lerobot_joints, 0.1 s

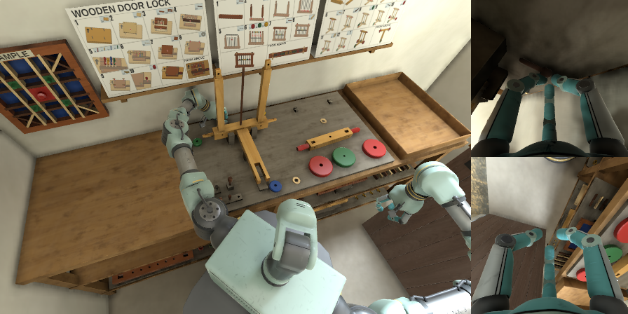R joints 97 45 -81 106 144 -128 63, 475 -229 986, 1 0 -100, 72 70 0, 28, tips 0 -22 147, 19 11 146, -19 11 146. L joints 86 65 -107 44 -58 67 60, 577 592 840, 50 -33 -80, -31 79 -52, 9, tips 0 12 146, 11 -6 147, -11 -7 147. Torso joints 296. Base. Camera -107 29 1780, 46 32 -83, 59 -80 2
{"right_j1.pos": 97.3, "right_j2.pos": 45.3, "right_j3.pos": -80.7, "right_j4.pos": 106.2, "right_j5.pos": 144.0, "right_j6.pos": -127.9, "right_j7.pos": 63.4, "right_grip.pos": 20, "right_thumb_x.pos": 0.0, "right_thumb_y.pos": -21.8, "right_thumb_z.pos": 146.6, "right_index_x.pos": 18.7, "right_index_y.pos": 10.9, "right_index_z.pos": 146.4, "right_middle_x.pos": -19.1, "right_middle_y.pos": 11.0, "right_middle_z.pos": 146.3, "left_j1.pos": 85.9, "left_j2.pos": 65.4, "left_j3.pos": -107.2, "left_j4.pos": 44.0, "left_j5.pos": -57.6, "left_j6.pos": 67.4, "left_j7.pos": 59.9, "left_grip.pos": 6, "left_thumb_x.pos": 0.0, "left_thumb_y.pos": 11.9, "left_thumb_z.pos": 146.2, "left_index_x.pos": 11.2, "left_index_y.pos": -6.1, "left_index_z.pos": 146.9, "left_middle_x.pos": -11.2, "left_middle_y.pos": -6.6, "left_middle_z.pos": 147.0, "t1.pos": 296.0, "forward.pos": 0.0, "left.pos": 0.0, "turn_left.pos": 0.0}

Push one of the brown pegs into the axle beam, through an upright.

{"right_j1.pos": 97.3, "right_j2.pos": 45.3, "right_j3.pos": -80.7, "right_j4.pos": 106.1, "right_j5.pos": 144.0, "right_j6.pos": -127.9, "right_j7.pos": 63.4, "right_grip.pos": 20, "right_thumb_x.pos": 0.0, "right_thumb_y.pos": -21.8, "right_thumb_z.pos": 146.3, "right_index_x.pos": 19.0, "right_index_y.pos": 11.5, "right_index_z.pos": 146.4, "right_middle_x.pos": -19.3, "right_middle_y.pos": 11.2, "right_middle_z.pos": 146.4, "left_j1.pos": 85.8, "left_j2.pos": 66.2, "left_j3.pos": -107.1, "left_j4.pos": 44.2, "left_j5.pos": -57.6, "left_j6.pos": 67.8, "left_j7.pos": 59.2, "left_grip.pos": 8, "left_thumb_x.pos": 0.0, "left_thumb_y.pos": 14.8, "left_thumb_z.pos": 147.1, "left_index_x.pos": 11.5, "left_index_y.pos": -6.3, "left_index_z.pos": 147.1, "left_middle_x.pos": -11.0, "left_middle_y.pos": -6.7, "left_middle_z.pos": 147.1, "t1.pos": 296.0, "forward.pos": 0.0, "left.pos": 0.0, "turn_left.pos": 0.0}
